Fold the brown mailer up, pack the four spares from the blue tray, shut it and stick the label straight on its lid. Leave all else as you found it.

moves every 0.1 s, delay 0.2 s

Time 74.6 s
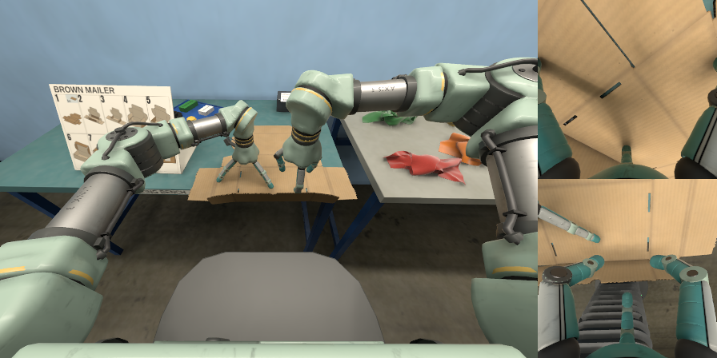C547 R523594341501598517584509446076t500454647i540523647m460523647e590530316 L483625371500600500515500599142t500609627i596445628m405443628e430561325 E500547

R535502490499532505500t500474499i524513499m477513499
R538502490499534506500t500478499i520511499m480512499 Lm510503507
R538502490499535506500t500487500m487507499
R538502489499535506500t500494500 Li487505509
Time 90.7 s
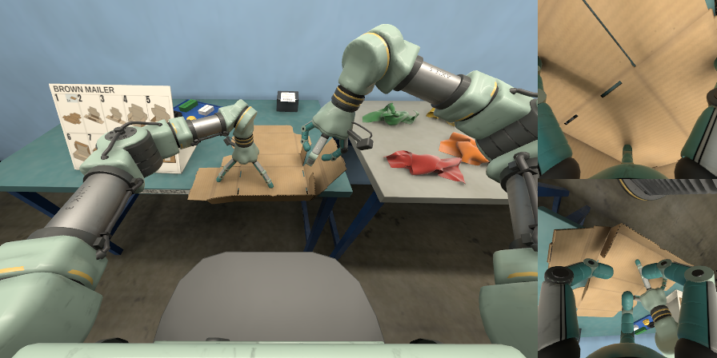C547 R534578343475597500403475499044t500471633i526515632m474515633e607540310 L483624371500600500515500599142t500610628i596445629m404445628e430561325 E500547

hold
Lt500496503
R499500501500499499500t500498500i502502501m498501501 L498517497
R492504506502491497500t500495506i510506511m490506511 L498505497
R484508512504482495500t500487513i509506512m491505512 L498491497m514507511
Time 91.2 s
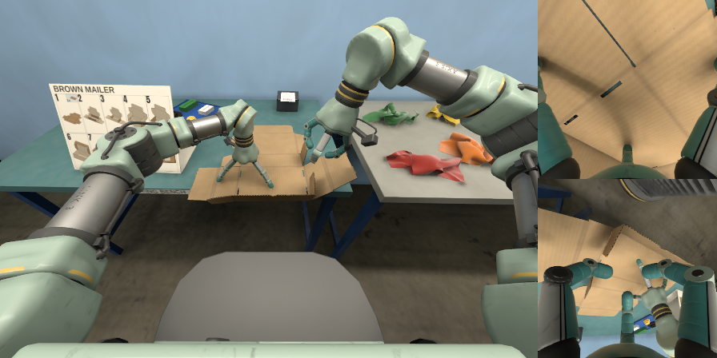C547 R534578344475597500403475499044t500470633i526515632m474515633e607540310 L483624371500600499515501599142t500609627i595445629m404445628e430561325 E500547

R477512517506473494500i509505511m490505511 L496476497i487507511
R474513519506469493500t500492507i505503505m495503505 L493463497
R473513518506467492500 L488455495t500500499i494503504m506502504
R473513517506467492500 L484453493t500503497i507496494m493496494
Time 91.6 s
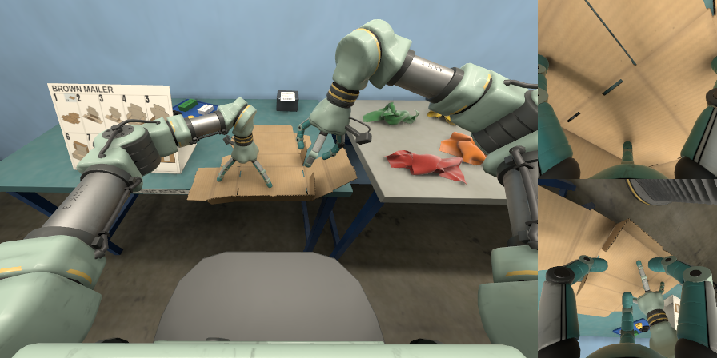C547 R530581346480598499404480479070t500458645i537522645m463521645e599538313 L482621369500600499516501599142t500606630i586450637m414450636e428557323 E500547

R473514518505467492500t500498500 L478457490500498500500i511493490m489494491
R474515519505467492500 L474461488500496500500i511494491m489495492
R474518520504467492500 L471468483500492500500m493497494
R474522520503467493500 L469475479500489500500m497499498e469492489
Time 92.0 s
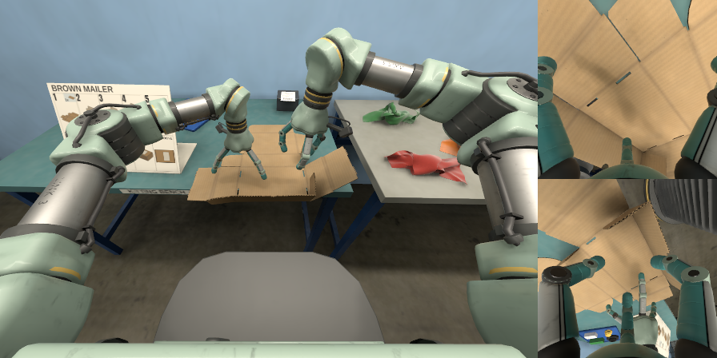C547 R522585352489599499416490446074t500456646i539523646m461523646e587535318 L477608368500600500515500599142t500608627i591447633m409447632e422548322 E500547

R476532518502469493500 L471482476500486500500
R479543515502473494500 L473487475499484500500i501499499
R485551510501480496500 L476491476499484500500
R492553505 L477493476500483500500
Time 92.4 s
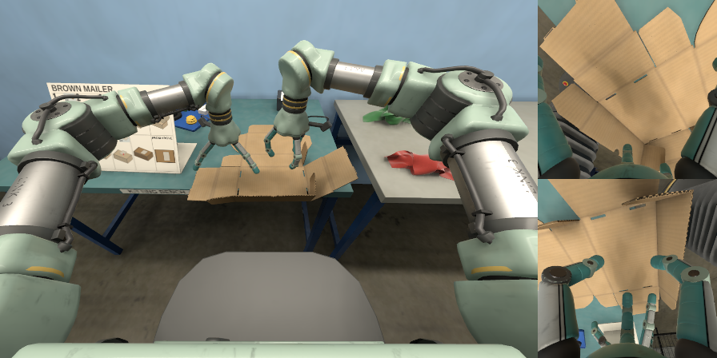C547 R515593359497600499440498420074t500455646i539523646m461523646e575536322 L468600362500600500503500600142t500609627i595445629m404445629e411546318 E500547

R497550502 L478494476500483500500
R500544500 L478494476500483500500
R500535499 L479494476499484500500
R501528498501500500500 L479494476499484500500
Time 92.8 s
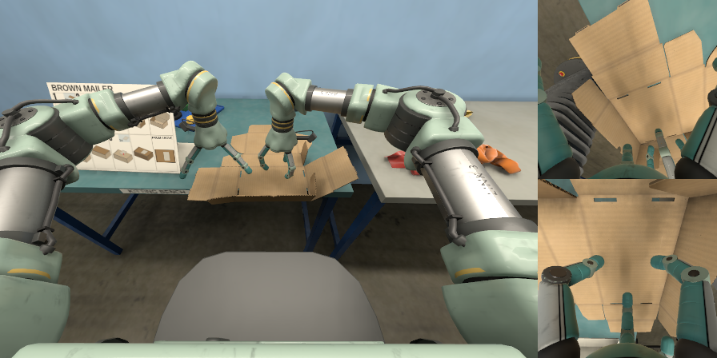C547 R512609361500600499451499413074t500455646i539523646m461523646e571546324 L461598354500600500485500599142t500609627i596445628m404445629e402546313 E500547

R501520499 L479495476499484500500
R501515498 L478495476500484500500
R501510499 L478495476500483500500
R501509499 L479495476500484501500
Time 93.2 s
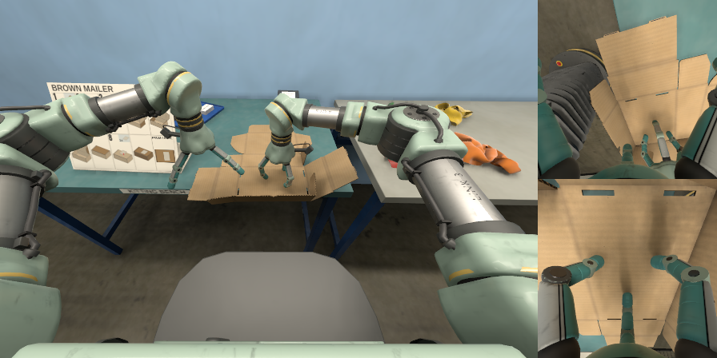C547 R512618361500600500451500413074t500455646i539523646m461523646e571551324 L454597347501600500468500595142t500609627i596445628m404445629e395547308 E500547

R501509499i500500501 L485496483499488501500
L492497490
hold
L500499499500499500500
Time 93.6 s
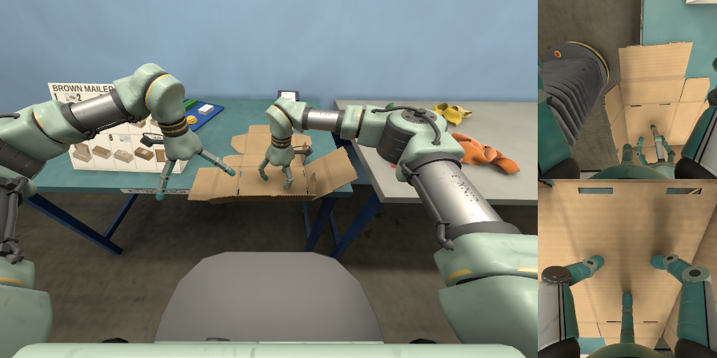C547 R512619362500600500451500413074t500455646i539522646m462522646e571551325 L448595342500600500454500589142t500609627i596445628m404445629e389548304 E500547

Rm499500501
hold
Ri499501502m499500502
Rt500500501 Lt500497503i497502503m503501503
Rm498500502 Lt500490510i490506509m510506509
